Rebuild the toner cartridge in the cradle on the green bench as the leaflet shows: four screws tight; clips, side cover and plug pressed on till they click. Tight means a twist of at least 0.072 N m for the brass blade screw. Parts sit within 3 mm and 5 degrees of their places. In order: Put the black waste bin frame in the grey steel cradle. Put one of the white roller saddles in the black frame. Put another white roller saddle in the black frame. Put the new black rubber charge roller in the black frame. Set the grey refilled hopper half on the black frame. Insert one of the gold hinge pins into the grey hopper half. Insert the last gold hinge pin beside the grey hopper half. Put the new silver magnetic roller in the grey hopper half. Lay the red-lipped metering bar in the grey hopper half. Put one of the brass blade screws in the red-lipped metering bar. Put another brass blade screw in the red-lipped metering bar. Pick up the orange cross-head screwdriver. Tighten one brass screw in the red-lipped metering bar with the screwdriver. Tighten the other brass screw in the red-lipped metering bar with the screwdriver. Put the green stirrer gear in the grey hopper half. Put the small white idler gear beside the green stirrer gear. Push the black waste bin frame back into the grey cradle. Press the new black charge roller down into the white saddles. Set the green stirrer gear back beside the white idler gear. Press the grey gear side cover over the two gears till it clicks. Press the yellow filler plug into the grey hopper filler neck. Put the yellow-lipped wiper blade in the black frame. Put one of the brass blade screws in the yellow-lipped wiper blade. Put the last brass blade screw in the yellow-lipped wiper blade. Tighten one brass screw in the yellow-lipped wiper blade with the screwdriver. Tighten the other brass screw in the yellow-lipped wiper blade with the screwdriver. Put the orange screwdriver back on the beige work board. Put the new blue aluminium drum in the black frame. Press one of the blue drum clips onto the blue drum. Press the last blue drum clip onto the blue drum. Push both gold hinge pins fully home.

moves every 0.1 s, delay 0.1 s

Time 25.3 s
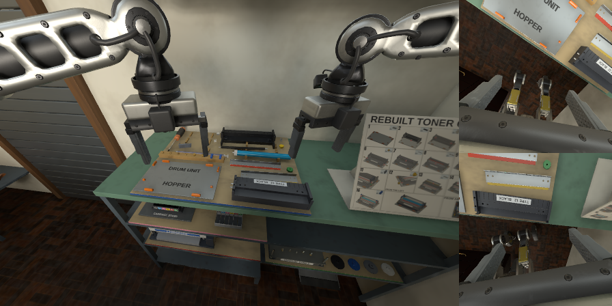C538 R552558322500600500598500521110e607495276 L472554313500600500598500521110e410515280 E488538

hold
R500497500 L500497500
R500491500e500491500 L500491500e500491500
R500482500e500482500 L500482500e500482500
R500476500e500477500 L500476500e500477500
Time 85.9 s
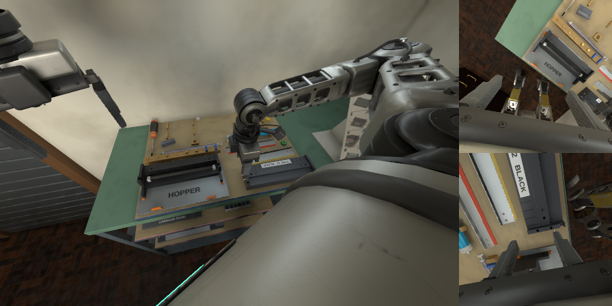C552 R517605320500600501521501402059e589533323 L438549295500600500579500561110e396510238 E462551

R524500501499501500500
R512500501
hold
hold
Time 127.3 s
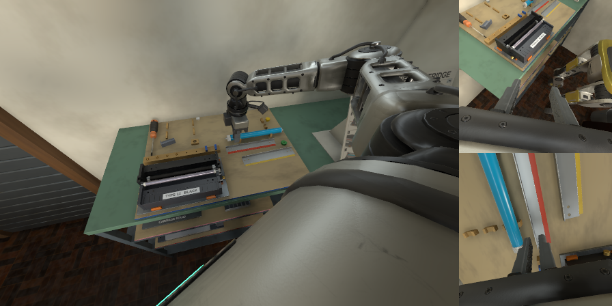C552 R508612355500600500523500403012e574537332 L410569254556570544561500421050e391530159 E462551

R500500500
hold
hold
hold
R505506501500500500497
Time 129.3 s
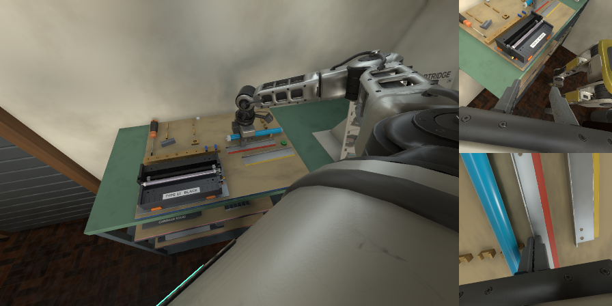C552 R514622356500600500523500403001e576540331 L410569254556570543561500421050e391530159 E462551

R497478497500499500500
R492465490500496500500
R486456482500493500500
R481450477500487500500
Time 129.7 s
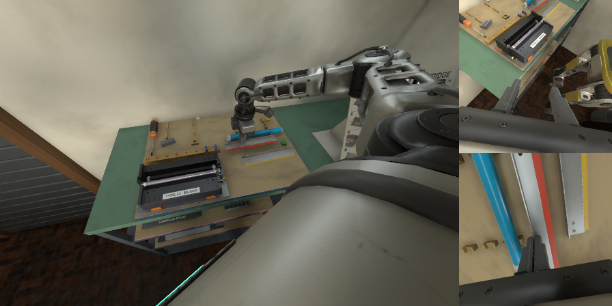C552 R512611353500600500527500404001e578536331 L410569254556570543561500421050e391530159 E462551

R479451474500482500500e492486505
R480463476500473500500e489488506
R483478479500465500500
R486491482499462500500
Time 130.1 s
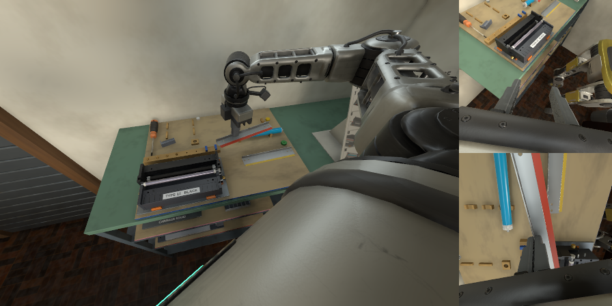C552 R503594343500600501556501417001e574532333 L410569254556570544561500421050e391530159 E462551

R488498485499461500500
R489500486500461499500
R489500486500461500500
R489500486500461500500
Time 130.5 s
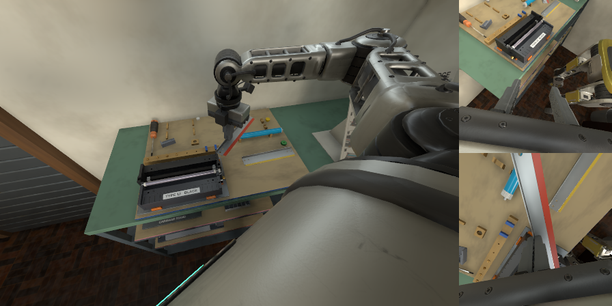C552 R498592336500600500592500462001e570533335 L410569254556571543561500421050e391530159 E462551

R489500486500461500500e489499504
R489500486500461500500e489498504
R489500486500461500500e487499504
R489500486500462500500e486500504
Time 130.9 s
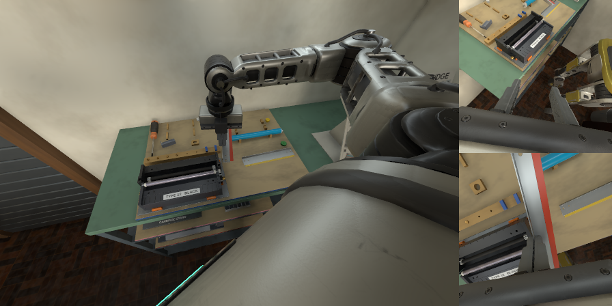C552 R493593330500600500598500519001e565533336 L410570254556570543561500421050e391530159 E462551

R489499487500462500500e488498504
R489500486500461500500
R489500486500461500500
R489500486500461500500
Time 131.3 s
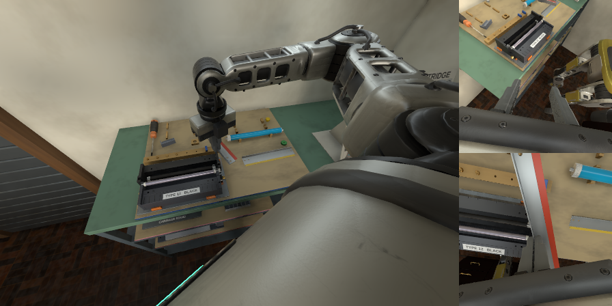C552 R489592324500600500572500569001e559532338 L410569254556571543561500421050e391530159 E462551

R489499487500461500500
R489500486500461500500
R488501485500462500500
R483507479500463500500
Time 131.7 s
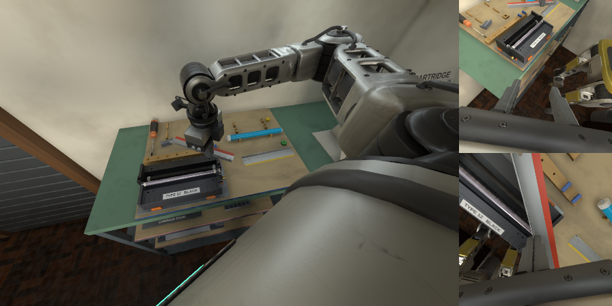C552 R484592318500600500522500597001e552533339 L410569254556571543561500421050e391530159 E462551

R478515473500467500500e466504502
R475524469500477500500 L500500500
R476528471500488500500
R485527480500495500500
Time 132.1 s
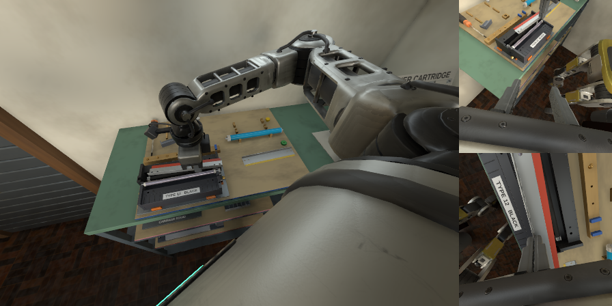C552 R475600307500600500481500598001e536537339 L410569254556571543561500421050e391530159 E462551

R494521492500498501500
R499512498
R500504500
hold
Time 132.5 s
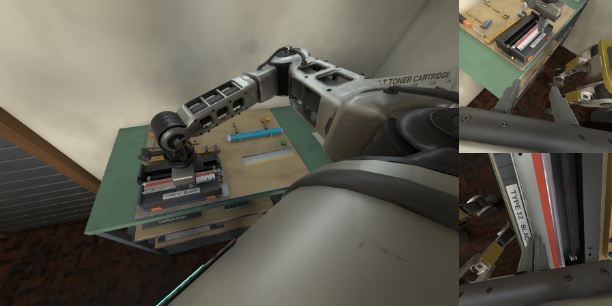C552 R472608303500600500478500598001e533540338 L410569254556571543561500421050e391530159 E462551

hold
R500500500
R500502500
R500504500
R500505500
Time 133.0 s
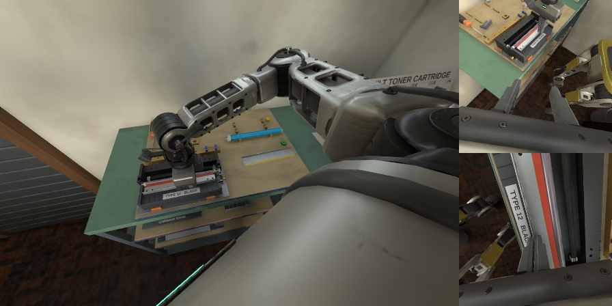C552 R472609303500600500478500598001e534541338 L410569254556570543561500421050e391530159 E462551

R500505500
R500504500
R500503500
hold
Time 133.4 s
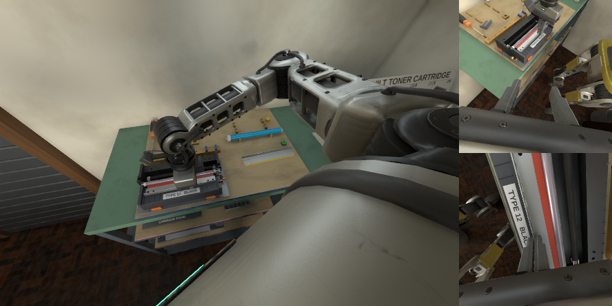C552 R472610303500600500478500598001e534542338 L410569254556570543561500421050e391530159 E462551

hold
R500501500500500500511
hold
hold
R500500500
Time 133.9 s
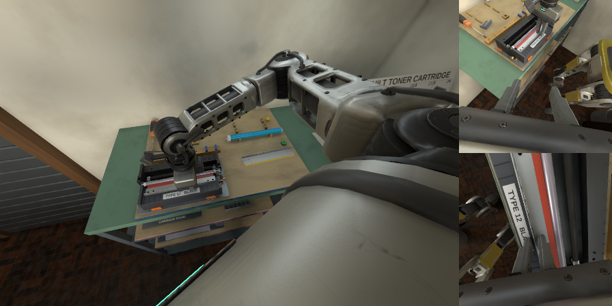C552 R472610303500600500478500598012e534542338 L410569254556570543561500421050e391530159 E462551

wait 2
R500491500
R499483502500503500500
R493484511500513500500
R488491521500523500514
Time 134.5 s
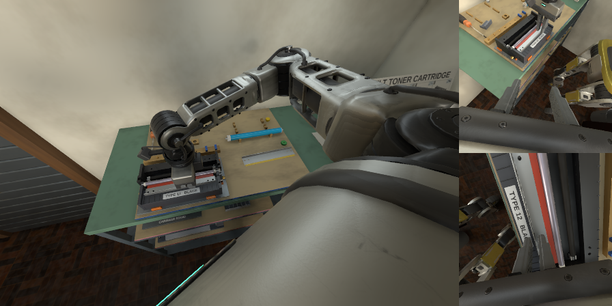C552 R471605305500600500486500599011e534539339 L410569254556570544561500421050e391530159 E462551

R483496527500530500500
R481499530500534500500
R481500531500536500500
R482501532500536500500
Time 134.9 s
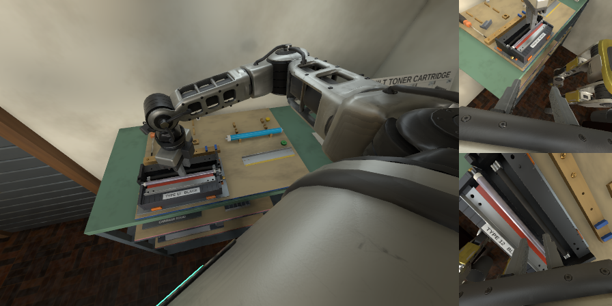C552 R463604317500600500534500594025e532540338 L410569254556570544561500421050e391530159 E462551

R481501532500536500500
R481502531500536500500
R481504530500536500500
R482506530501535500500
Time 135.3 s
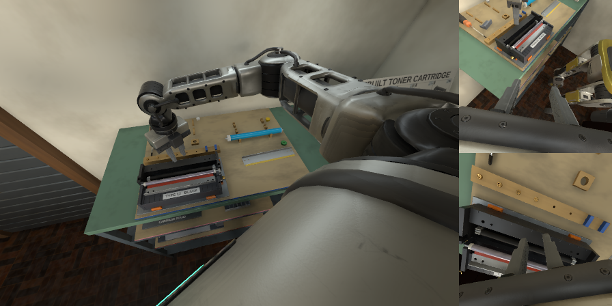C552 R455605331500600499578500563025e526541337 L410569254556571543561500421050e391530159 E462551

R484508527501532500500
R486509522501527501500
R490508516501520501500
R494505511501513500500
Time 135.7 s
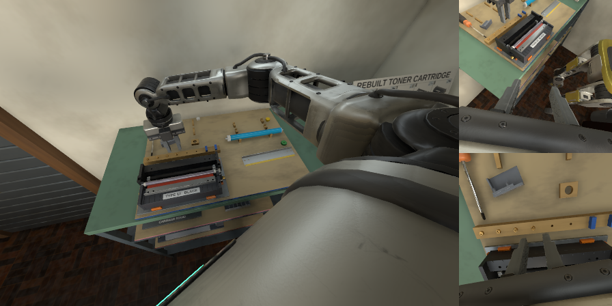C552 R449609340500600500596500527025e520543335 L410569254556571543561500421050e391530159 E462551

R497502505500506500500
hold
R500500500
hold
R500502500500500500492
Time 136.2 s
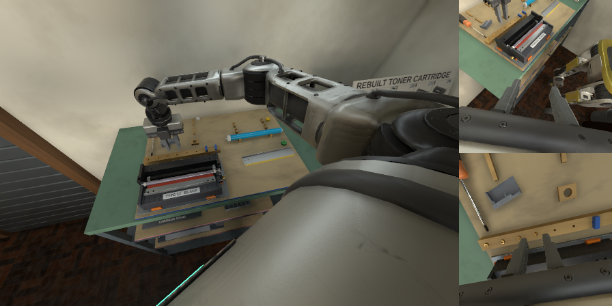C552 R448610342500600500598500522025e519544334 L410569254556570544561500421050e391530159 E462551

R500510500
R500518500
R500520500
R500517500
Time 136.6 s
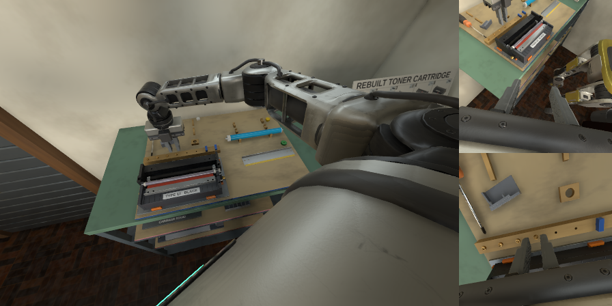C552 R448615342500600499598500522017e518546333 L410569254556570543561500421050e391530159 E462551

R500510500
hold
hold
R500499500501500500482
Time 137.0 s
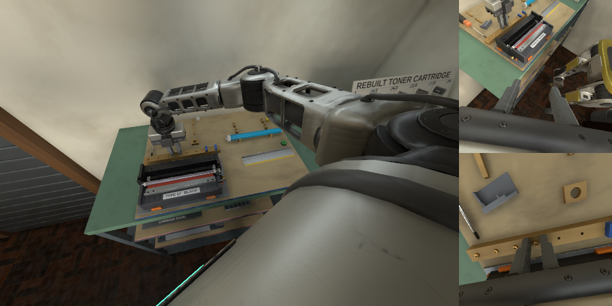C552 R448618342500600500598500522017e518548333 L410569254556570543561500421050e391530159 E462551

hold
R500500500
hold
hold
hold
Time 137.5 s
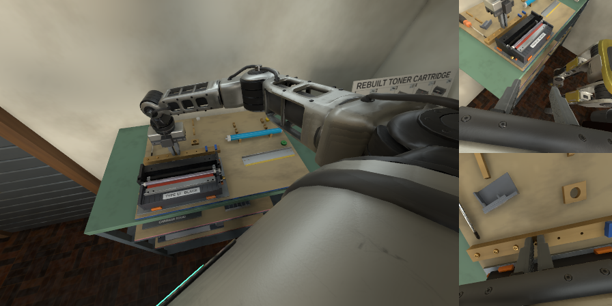C552 R448618342500600500598500522008e518547333 L410569254556570543561500421050e391530159 E462551

R502490498
R506479495
R516468487
R527465478
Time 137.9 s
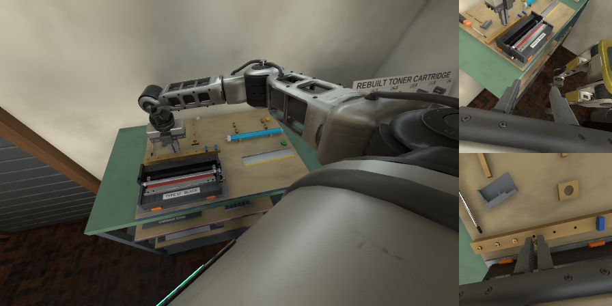C552 R452610339500600501598500522008e523544335 L410569254556570543561500421050e391530159 E462551

R538470469499500500500
R545480463
R549491459
R550498458e539495502
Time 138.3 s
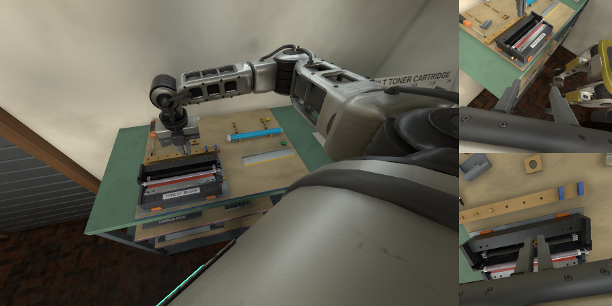C552 R469601324499600501598501522008e540540339 L410569254556570544561500421050e391530159 E462551

R547503460e535497500
R541505466
R527512478
R512517490
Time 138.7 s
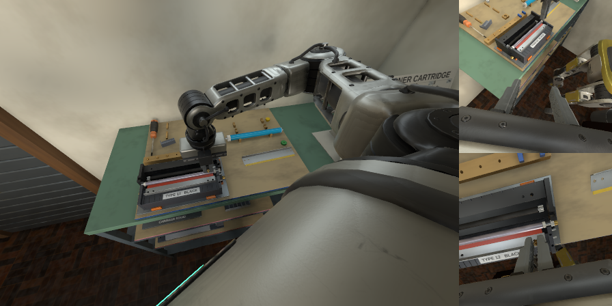C552 R486603311499600500598501522008e552540338 L410569254556570544561500421050e391530159 E462551

R503513497
hold
hold
hold
R500501500
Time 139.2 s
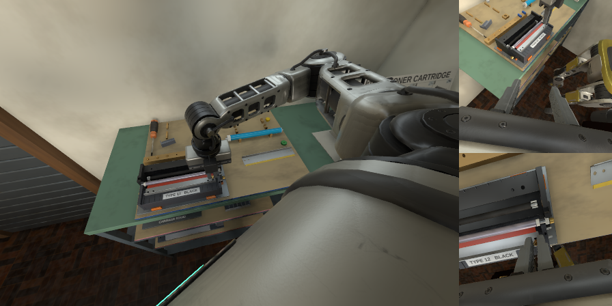C552 R487606310500600500598500522008e553541338 L410569254556570544561500421050e391530159 E462551

R499503500
R499504500
R500505500
R500506500
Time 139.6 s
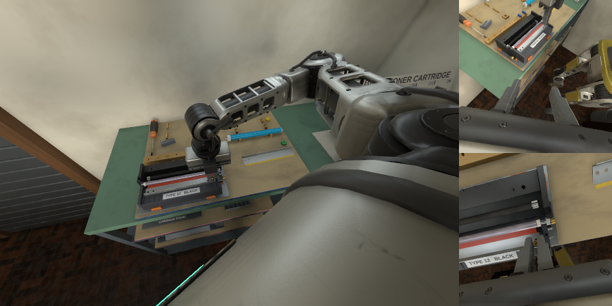C552 R487608310500600500598500522008e552542338 L410569254556570543561500421050e391530159 E462551

hold
hold
hold
R500500500500500500510
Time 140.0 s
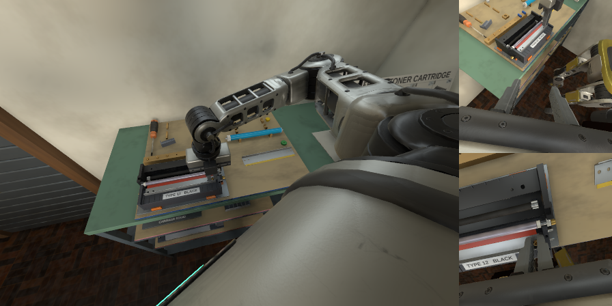C552 R486609310500600500598500522008e552543338 L410569254556570544561500421050e391530159 E462551

R500500500500500500505
hold
hold
hold
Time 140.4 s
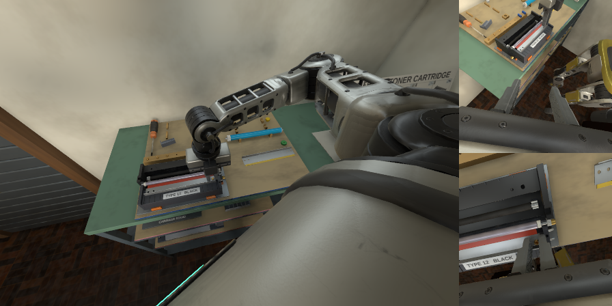C552 R486609310500600500598500522013e552543338 L410569254556570543561500421050e391530159 E462551

hold
R499490501
R494482504
R478487514
R462498524500500500513
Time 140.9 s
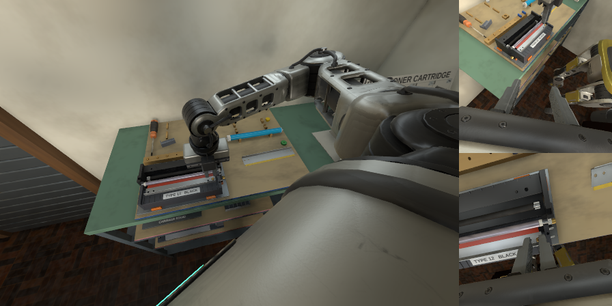C552 R482604313500600500598500522013e549541339 L410569254556571544561500421050e391530159 E462551

R451504531
R447506533
R446507534
R447507534
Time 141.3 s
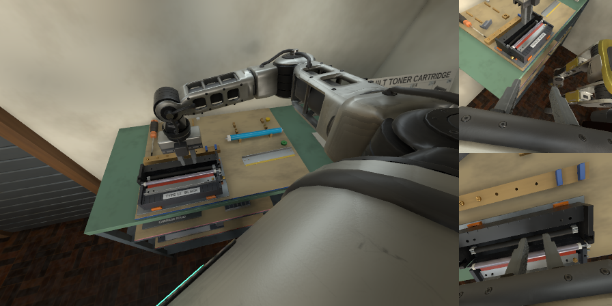C552 R461606326501600499598500522026e531542338 L410569254556571543561500421050e391530159 E462551

R450507532501500501500
R455506529
R465504522
R477503515
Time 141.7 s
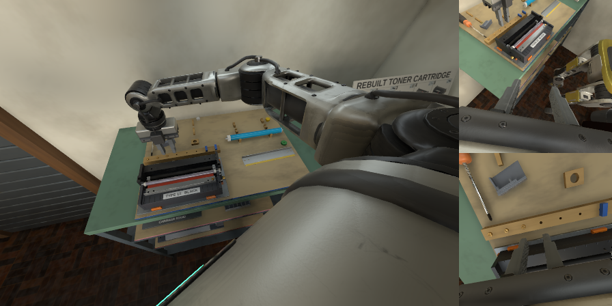C552 R442609338500600499598500522026e513543332 L410569254556571543561500421050e391530159 E462551

R489501508
hold
hold
R500501500
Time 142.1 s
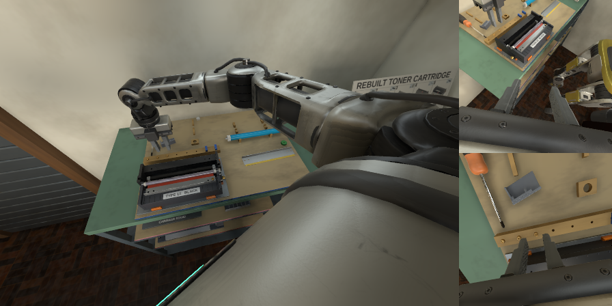C552 R440609340500600500598500522026e510544331 L410569254556571543561500421050e391530159 E462551

R500502500500500500492
R500510500
R500518500
R500521500
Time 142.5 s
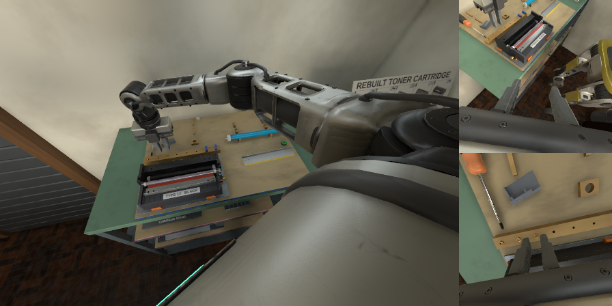C552 R440613340500600500598500522018e510545330 L410569254556570544561500421050e391530159 E462551

R500517500
R499510500
hold
hold
